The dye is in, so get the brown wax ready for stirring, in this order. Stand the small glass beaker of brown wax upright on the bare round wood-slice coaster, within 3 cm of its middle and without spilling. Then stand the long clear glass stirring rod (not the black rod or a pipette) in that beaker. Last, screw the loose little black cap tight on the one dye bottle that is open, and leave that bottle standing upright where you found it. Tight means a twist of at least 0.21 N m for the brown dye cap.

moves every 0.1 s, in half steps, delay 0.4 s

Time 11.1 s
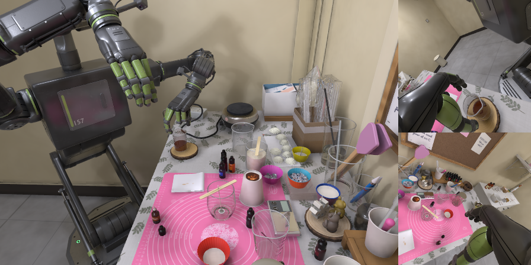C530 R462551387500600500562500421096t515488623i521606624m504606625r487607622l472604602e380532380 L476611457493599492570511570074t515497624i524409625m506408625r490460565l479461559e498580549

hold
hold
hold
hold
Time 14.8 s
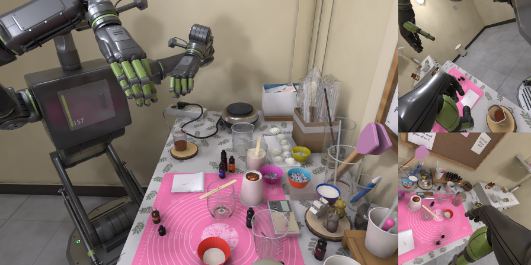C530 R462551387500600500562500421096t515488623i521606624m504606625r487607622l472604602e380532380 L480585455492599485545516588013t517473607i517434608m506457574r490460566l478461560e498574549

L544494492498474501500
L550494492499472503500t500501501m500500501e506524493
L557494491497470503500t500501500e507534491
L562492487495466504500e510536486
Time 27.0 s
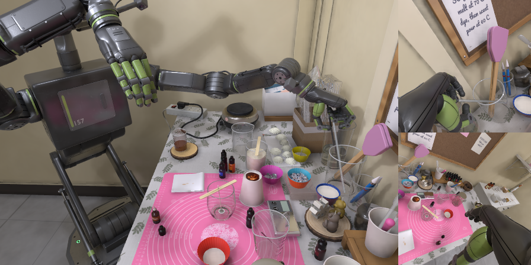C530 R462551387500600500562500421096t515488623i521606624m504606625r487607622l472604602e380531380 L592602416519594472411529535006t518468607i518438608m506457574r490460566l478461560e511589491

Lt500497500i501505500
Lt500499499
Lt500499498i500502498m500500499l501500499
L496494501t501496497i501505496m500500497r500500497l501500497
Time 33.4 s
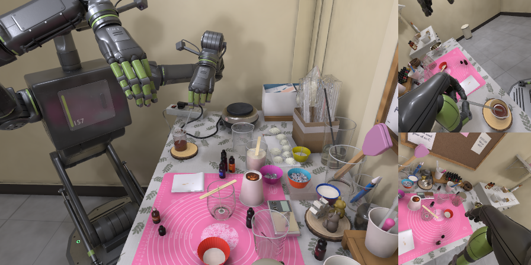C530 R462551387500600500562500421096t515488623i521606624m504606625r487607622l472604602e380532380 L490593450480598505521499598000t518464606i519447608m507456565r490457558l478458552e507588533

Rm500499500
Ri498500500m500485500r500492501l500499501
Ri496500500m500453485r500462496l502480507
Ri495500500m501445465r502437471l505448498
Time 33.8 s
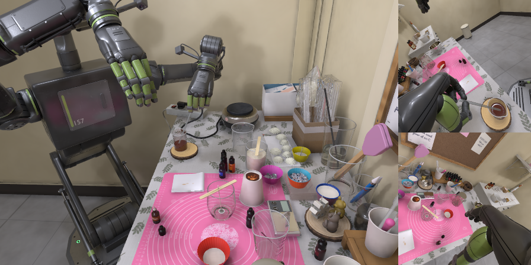C530 R462551387500600500562500421096t515488623i521606624m504606625r487607622l472604602e380532380 L489596450480598505520499598000t518464606i519447608m507456565r490457558l478458552e506587535

Rm502459453r502447450l507438471
Ri498500500m502483465r502475452l505460452
Rl502487464
Rl500500483
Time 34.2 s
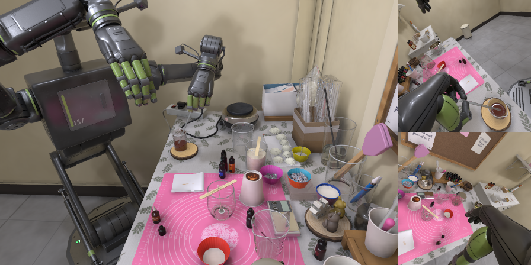C530 R462551387500600500562500421092t515488623i519605624m504585623r487592623l472599605e380532380 L489596450480598505520499598000t518464606i519447608m507456565r490457558l478458552e506587535

Rm500500498r501500498
R498510494500496500500t500511501i500489501m500500499r501500498l501501497 Lt500499500i500502499
R499534487500488500500r500500499 Lt501500500i500501500
R500560477500478500500t500513500i500487499 Lt500502500i500498500
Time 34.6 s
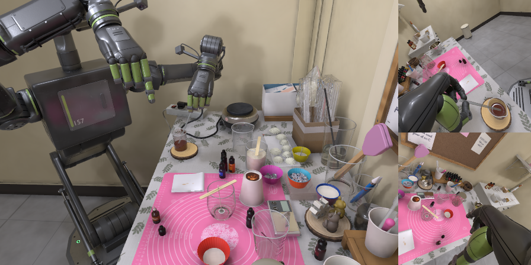C530 R462551387500600500562500421072t515488623i516605624m506544576r489540569l478538565e380532380 L489596450480598505520499598000t518464606i519447608m507456565r490457558l478458552e506587535

R501582470500468500500t500510496i500487489 Lt500504500i500496500
R502592465500464500500t500512490i500485483 L499488498t500501500i500499500
R504596464502464499500t501512483i501489485 L504470499t499504500i499493500m500500501r500501501l500501501
R504596464502464499500t501510486i501490493 L508452499t498511499i498484499m500501505r500500503l501502503
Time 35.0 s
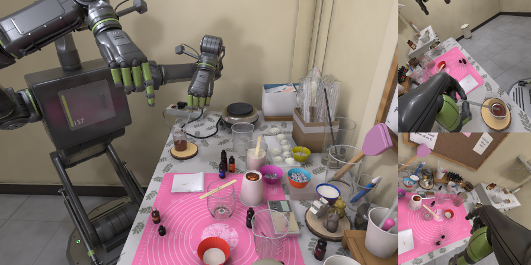C530 R463555386500600500565500424058t515496624i515596625m506544574r490540566l479539560e379534378 L489595450480598505520500598000t519465607i519447609m507456565r490457558l478458552e506587535

R502596465500464500500t501511492i501492499 L511442500t498510500m500500506r500502506l500501502
R501596463499464498500t500509498 L514436508m500500506l501502503
R501598463499464498500t500502499i501497499 L517434517m500500504r500500503l501502503
R502596465500464500500t500504498i501493497m500500498r500500498l500500498 L519440521r500500502
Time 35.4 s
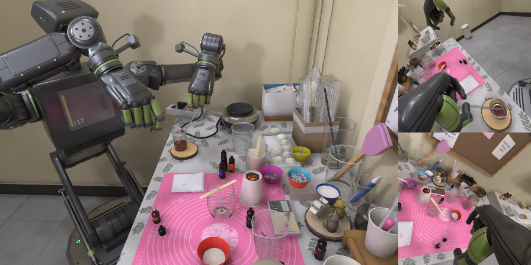C530 R464574378500600500582500442034t516512615i516578609m506544574r490540566l479539560e374547367 L490593450480598505520500598003t519467607i519443609m507456566r490458558l478459552e507588533

R502594467500464500500t500501500i500500499m500500501r500501500l500500499 L513454518r500500502l500500502
R501588470499470498500t500502500i499502501m500500501r500500501 L507470512m500500501
R500582478499478498500m500500501r500500501l500500501
R499572487500488500500i500501501 Lr500500501l500499501
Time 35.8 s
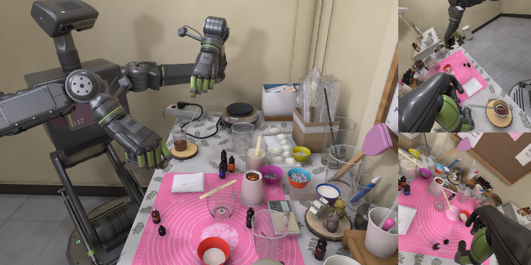C530 R465595370500600500594500466019t517522607i517570608m506544574r490540566l479539560e369563360 L493580452480598504520500598020t517477607i517428608m507456573r490459563l479461556e509586525

R499568496
R497562499
R497552499
R496532501
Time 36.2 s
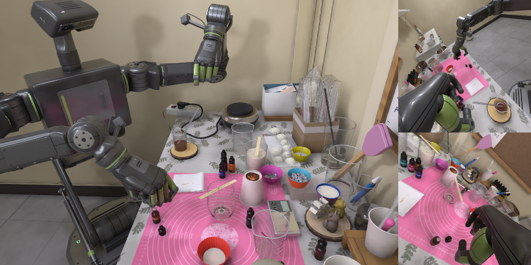C530 R466615364500600500599500488017t517524606i517570608m506544575r490540566l479539559e367575358 L495573454480598505521500598020t517477607i517428608m507456574r490459565l479462558e510584523

R498514501
hold
hold
hold
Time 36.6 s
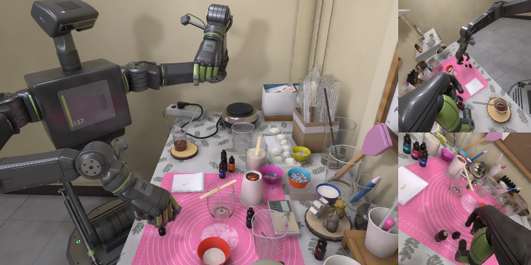C530 R466629363499600500599500490017t517524606i517570608m506544574r490540566l479539560e366582358 L495573454480598505521500598020t517478607i517428608m507456574r490459566l478461559e510584523

hold
R496496501
R496494501
hold
R497496499502498499500
hold
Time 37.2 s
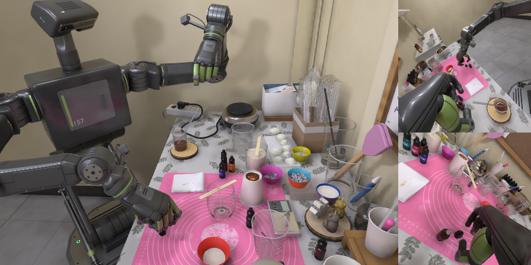C530 R466631363500600500599500490017t517524606i517570608m506544574r490540566l479539560e366583358 L495573454480598505521500598020t517478607i517428608m507456574r490459566l478461559e510584523

R496498501500500500500
R498500501
R502510499
R504522500499500498500
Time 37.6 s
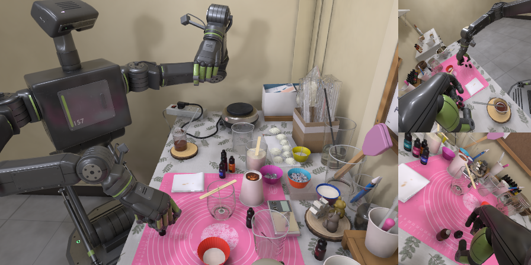C530 R466630363500600500600500490017t517524606i517570608m506544574r490540566l479539560e366583358 L495573454480598505521500598020t517478607i517428608m507456574r490459566l478461559e510584523

R502528499
R500524500
R498514501
hold
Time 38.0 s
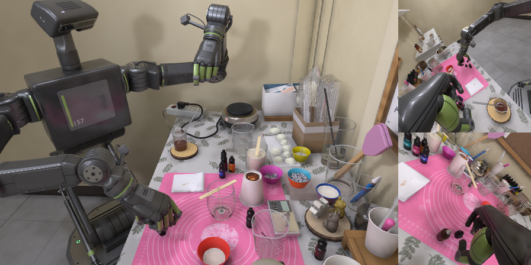C530 R466632363500600500600500490017t517524606i517570608m506544574r490540566l479539560e366584358 L495573454480598505521500598020t517478607i517428608m507456574r490459566l478461559e510584523

hold
hold
R497502499
R497508499
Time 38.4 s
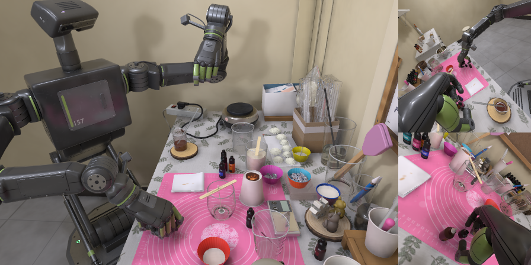C530 R467637363500600500600500490017t517524606i517570608m506544574r490540566l479539560e367586358 L495573454480598505521500598020t517478607i517428608m507456574r490459566l478461559e510584523

R498510501
R498510501
R496510501
R496510501
R498498501
hold
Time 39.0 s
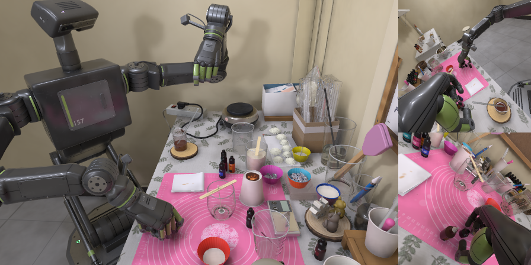C530 R467638363500600500600500490017t517524606i517570608m506544574r490540566l479539560e367587358 L495573454480598505521500598020t517478607i517428608m507456574r490459566l478461559e510584523

hold
hold
hold
hold
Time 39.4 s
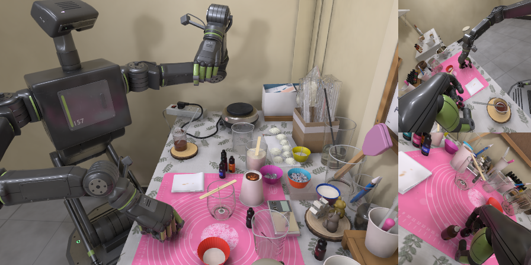C530 R467639363501600500600499490017t517524606i517570608m506544574r490540566l479539560e367588358 L495573455480598505521500598020t517478607i517428608m507456574r490459566l478461559e510584523

hold
R497494499
R498492501501500502500t501505500i500495500
hold
Ri501495500
R497498499i500495500
Rt500501500i501495500
